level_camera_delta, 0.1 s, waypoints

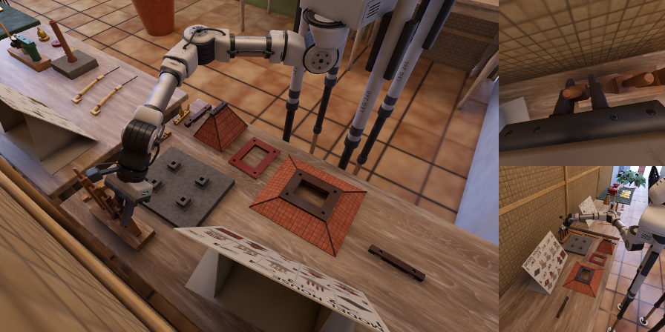R -323 640 341, -35 81 -48, -82 -1 58, 23. Base. Camera 776, 0 78 62, 100 0 0

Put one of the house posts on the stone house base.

R500500500500500500477 B499500500
